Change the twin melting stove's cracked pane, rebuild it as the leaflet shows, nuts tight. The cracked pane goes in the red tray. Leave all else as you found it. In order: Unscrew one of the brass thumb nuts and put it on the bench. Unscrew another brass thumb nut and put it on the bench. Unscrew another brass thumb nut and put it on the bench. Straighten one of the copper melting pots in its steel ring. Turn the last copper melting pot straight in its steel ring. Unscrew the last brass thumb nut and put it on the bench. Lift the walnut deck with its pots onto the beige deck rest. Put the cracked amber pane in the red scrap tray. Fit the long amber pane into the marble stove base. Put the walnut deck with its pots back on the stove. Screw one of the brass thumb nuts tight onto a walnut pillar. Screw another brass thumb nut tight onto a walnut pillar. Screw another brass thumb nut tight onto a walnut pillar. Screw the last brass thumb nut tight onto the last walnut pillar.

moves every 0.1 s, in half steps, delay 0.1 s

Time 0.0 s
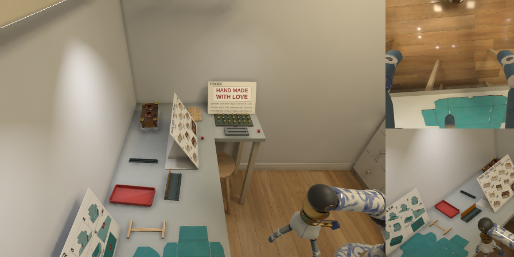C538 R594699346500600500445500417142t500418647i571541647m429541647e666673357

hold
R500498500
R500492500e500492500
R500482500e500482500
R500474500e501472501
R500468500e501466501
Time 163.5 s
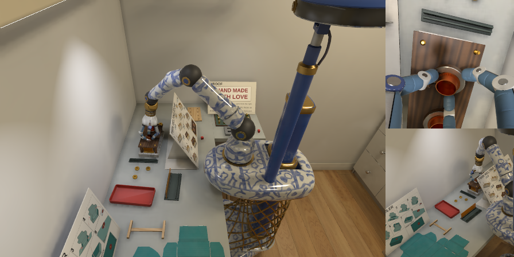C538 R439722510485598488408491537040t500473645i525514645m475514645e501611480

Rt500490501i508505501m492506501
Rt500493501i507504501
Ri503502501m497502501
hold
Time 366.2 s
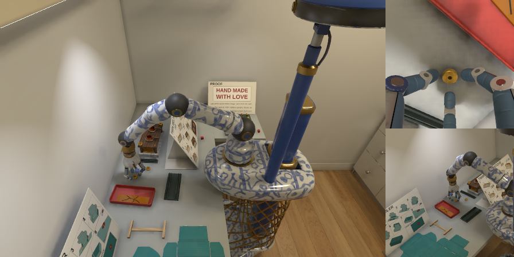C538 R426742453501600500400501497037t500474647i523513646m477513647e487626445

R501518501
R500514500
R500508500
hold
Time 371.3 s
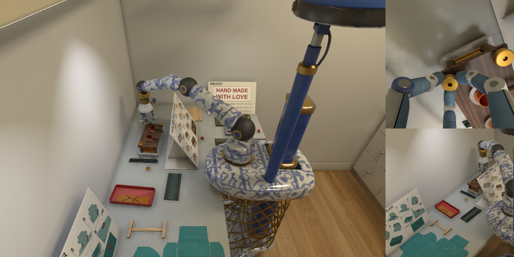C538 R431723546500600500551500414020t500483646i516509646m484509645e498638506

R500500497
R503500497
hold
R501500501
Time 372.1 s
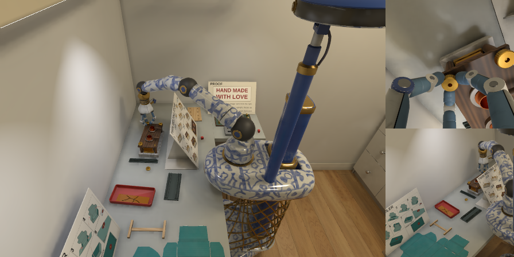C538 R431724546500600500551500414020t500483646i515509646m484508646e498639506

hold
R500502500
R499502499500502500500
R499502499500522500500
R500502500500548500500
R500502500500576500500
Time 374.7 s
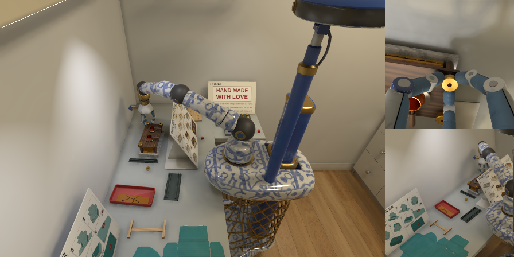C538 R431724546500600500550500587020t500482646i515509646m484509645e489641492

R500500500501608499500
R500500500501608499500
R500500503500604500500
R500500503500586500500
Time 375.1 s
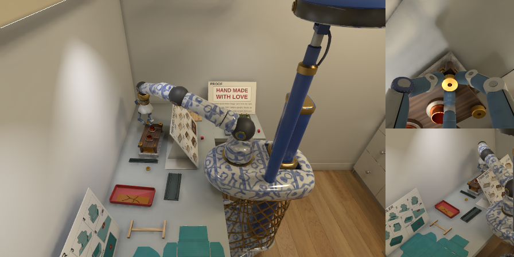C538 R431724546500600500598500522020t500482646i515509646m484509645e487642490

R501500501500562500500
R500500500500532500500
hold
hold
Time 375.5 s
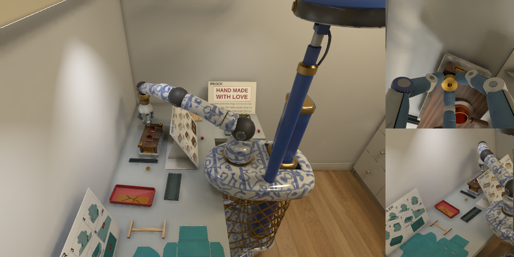C538 R431724546500600500599500484020t500482646i515509646m484509646e487643489

R500500500500500500500t500505498i494496497m507496497
Rt500502499i498499499m502499499
Rt500499500i501500500m499500500
Rt500499500i501501500m499501500
Rt500498500i501501500m498501500
Rt500497500i502501500m498501500
Rt500497500i502501500m498502500
R500500500t500497500i503501500
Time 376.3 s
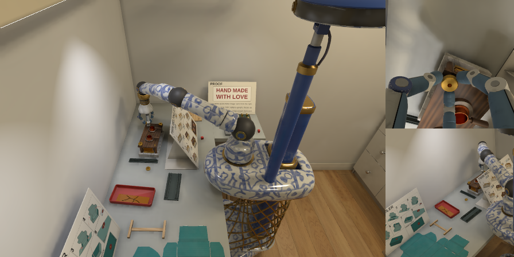C538 R431724546500600500599500484026t500479646i517510646m481510646e487643490

Ri503501500m498501500
Rt500498500m499501500
R500500500500496500500i502501501m499501501e497504497
R500498500500478500500e499502496
R500496500500452500500
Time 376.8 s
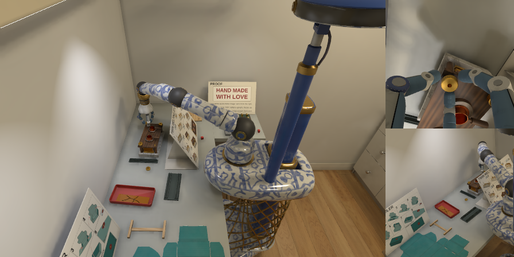C538 R431724546500600500599500485031t500476646i521511646m480512646e486644489

R501496501500424500500
R500498500500402500500
R500498500500394500500t500500501
R500498500500392500500
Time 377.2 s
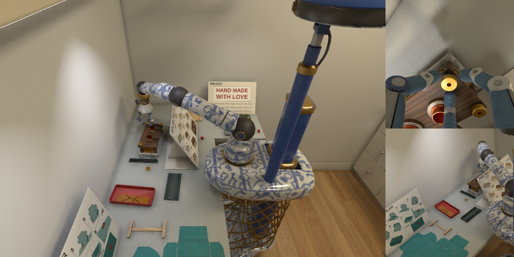C538 R431724546500600500592500538033t500476646i522512647m479512647e487643490

R500500500500392500500
R500500500500392500500
R500500500500392500500
R501500499499392501500
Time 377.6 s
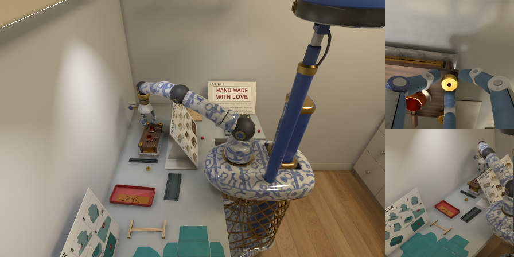C538 R431724546500600501534499594033t500476647i522512647m479512647e489641492

R501500499497392500500
R501498501499392499500
R500498500500390500500
R500498500500390500500e504496504
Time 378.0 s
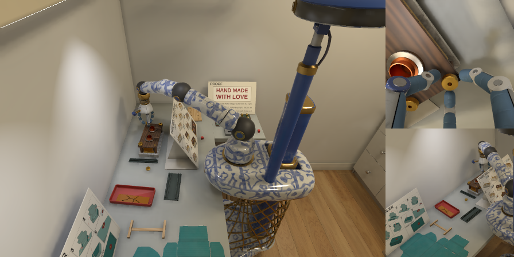C538 R431724546500600500454500589033t500476647i522512647m479512647e491640495

R500500500500392500500
R499502499500392500500
R500500500500392500500
R500498500500392500500
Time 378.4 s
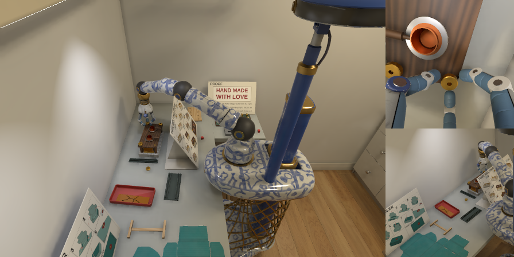C538 R431724546500600501403500525033t500476647i522512647m479512647e492638497

R500498500500392500500
R500500500499392499500
R500500500499392499500
R500500500500392500500
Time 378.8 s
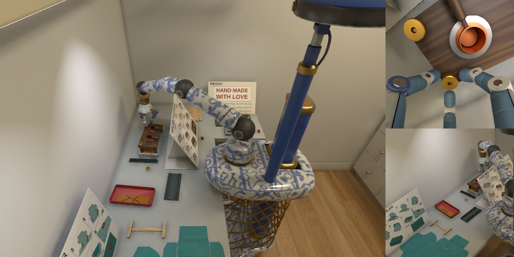C538 R431724546500600500416500445033t500476647i522512647m479512647e494638500

R501500499499392501500
R500498500499392501500
R500498500500392500500
R500500500500396500500
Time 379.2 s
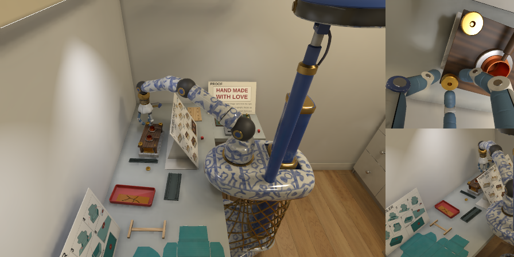C538 R431724546500600500484500401033t500476647i522512647m479512647e496638503

R500502500500414500500
R500502500500438500500t500504500i497499500m503498500
R499502499500468500500t500506500i495497500m505497500
R500500500t500506500
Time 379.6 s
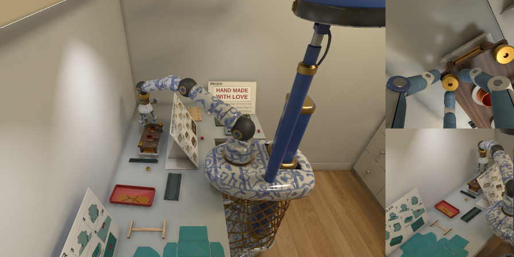C538 R431724546501600500547500412032t500476647i521512647m479512647e497639505

Rt500506500i495497500m505497500
Rt500505500i495497500m505497500
Rt500504498i495498498m504498498
Rt500506496i491495495m508495495
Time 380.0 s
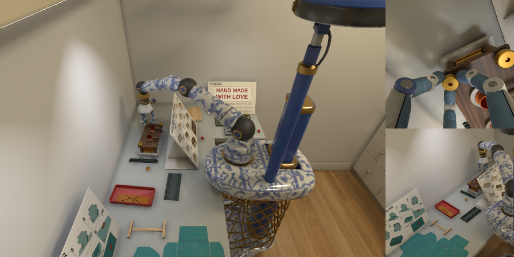C538 R431724546500600500551500414021t500482648i517510648m484509648e497639505

Rt500507496m508495495
R500500500500504500500
R500498500500522500500m508496496
R500498500501546501500i492495496
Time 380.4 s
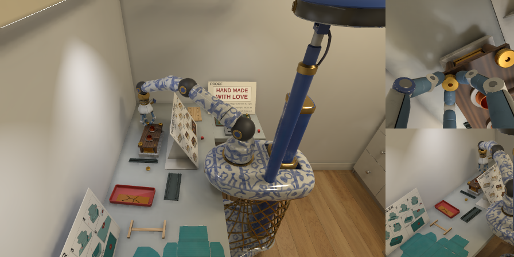C538 R431724546501600500548500412020t500483647i516509647m485509647e497639505

R500498500501576501500m508495496
R501498499500598500500t500507497i490495495m508494496
R501498499500606500500t500508496i489495494m509493495
R500498500500608500500m510493495
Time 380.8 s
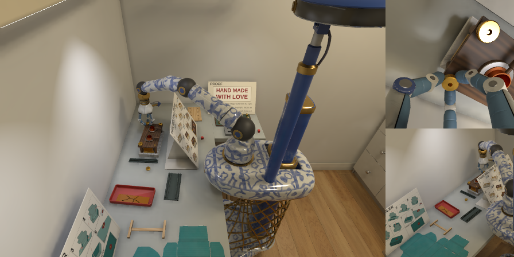C538 R431724546500600500488500401020t500483647i516509647m485509646e496638504

R500498500500610500500
R500498500500610500500t500509496
R500498500500608500500
R500498500500608500500
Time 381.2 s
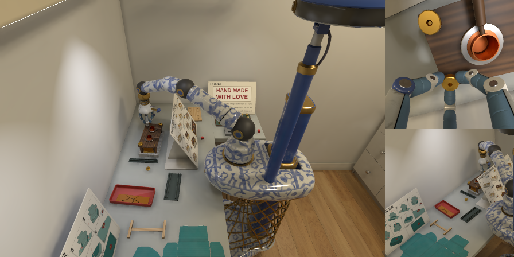C538 R431724546500600500418500442019t500483646i516509646m485509646e495638501

R499498499500608500500
R500498500500608500500e487506482
R500498500500608500500
R500498500500608500500
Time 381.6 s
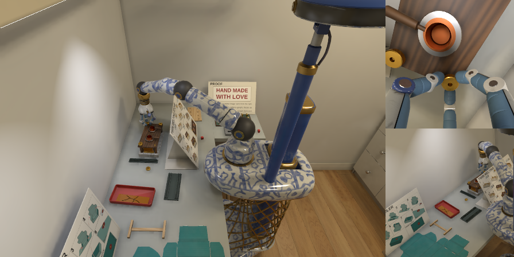C538 R431724546500600500402500521019t500483646i517508646m485509646e492639498

R500498500500608500500
R500498500500608500500
R499498499500610500500
R499498501500610500500
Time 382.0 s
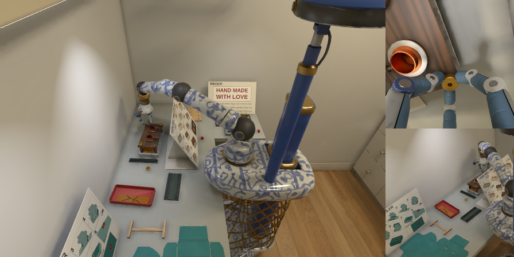C538 R431724546500600500450500587019t500483646i516508646m485509646e491640495

R499498501501608499500
R500498500503608500500
R500498500501608501500
R499498501500608500500
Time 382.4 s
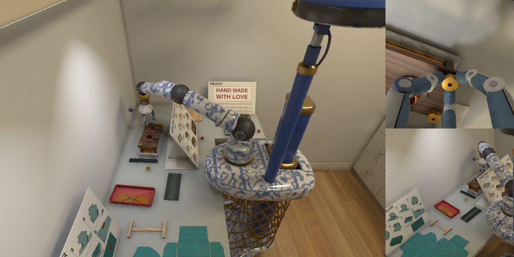C538 R431724546500600500531500595019t500483646i516509646m485509647e489641493

R500498503500608500500
R500498503503608500500
R501498501501610499500
R501498501500606500500
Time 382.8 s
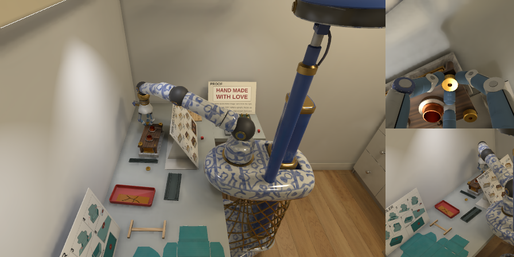C538 R431724546500600500591500542019t500483646i516509646m485509647e487642491

R501498501500584500500
R501498501501560499500
R501498501501534499500
Ri490496496m510493494
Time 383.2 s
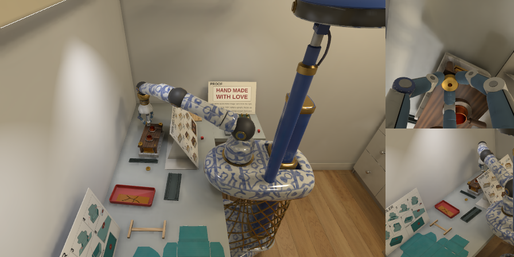C538 R431724546500600500599500485019t500483646i516509646m485509647e487644489

hold
hold
Rt500504498i495497498m505496497
Rt500499500i500499500m501500500
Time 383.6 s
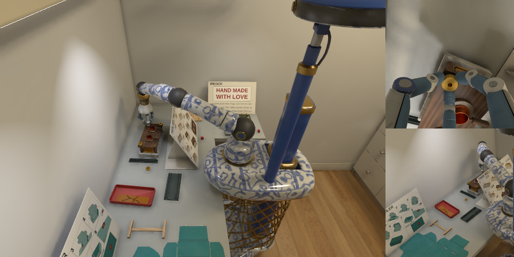C538 R431724546500600500599500483020t500482647i516509646m484508647e486644489

R501498501i501500500m500501500
Rt500499500i502501500m499501500
Rt500498500m499501500
Rt500497500i503502500m498501500
Rt500495500i503502500m496503500
Ri503502500
Rm498502500
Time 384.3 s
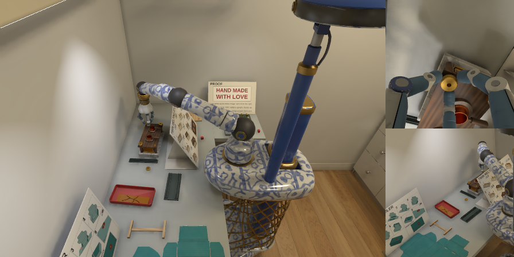C538 R431724546501600500599500484028t500478647i519511646m481510647e487644489

hold
R500498500500488500500
R500498500500466500500
R500498500499438501500
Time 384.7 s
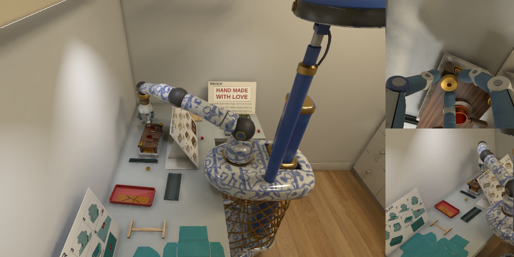C538 R431724546501600500599499487033t500475647i521512646m479512647e487644489

R500498500499412501500e503496503
R500498500500396500500
R499500499500392500500
R500500500500392500500
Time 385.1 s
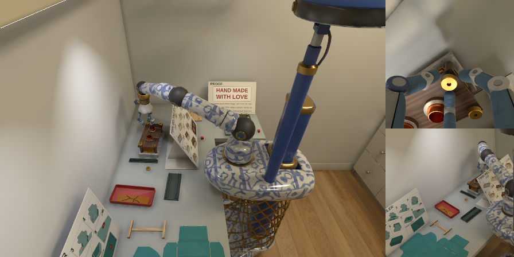C538 R431724546500600500588500547033t500475647i521512647m479512647e487643490

R501500501500392500500
R500498500500392500500
R500498500499390501500
R501500499497390500500
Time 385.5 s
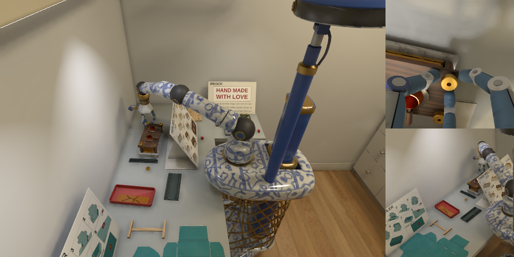C538 R431724546500600501524499597033t500475647i521512647m479512647e489641492

R501500499500392500500
R500498500500392500500
R500498500500392500500
R500500500500392500500
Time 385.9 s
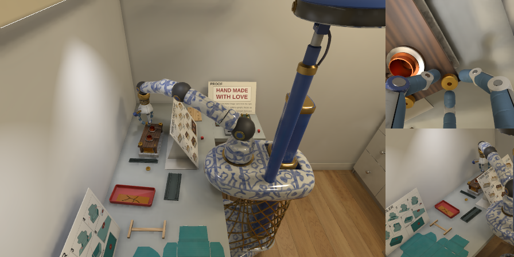C538 R431724546500600500444500583033t500475647i521512647m479512647e491639495

R500500500500392500500
R500500500499392499500
R500500500499392499500
R500500500500392500500
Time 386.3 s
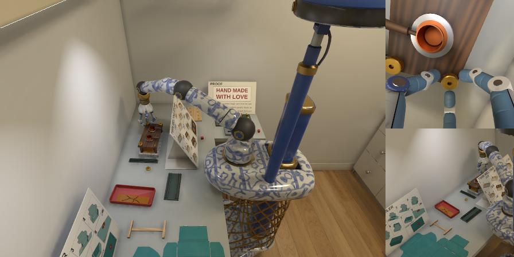C538 R431724546500600500401500515033t500475647i521512647m479512647e493639498

R500498500500392500500e507496505
R500498500500392500500
R500500500500392500500
R500500500499392501500
